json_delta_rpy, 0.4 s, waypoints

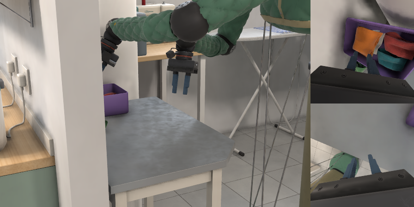R 480 -145 92, 19 20 -96, 71 -70 0, 35. L 806 -257 151, 54 9 -83, -82 -14 -55, 27. Base. Camera 1019 1442 560, -25 -92 -30, -96 27 -2

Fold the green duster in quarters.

{"right": {"position": {"x": 0.1, "y": 0.6, "z": 0.0}}, "left": {"position": {"x": 8.8, "y": 50.8, "z": 51.7}, "rotation": {"roll": -1.9, "pitch": 10.8, "yaw": -0.2}, "grip": 0.27}}
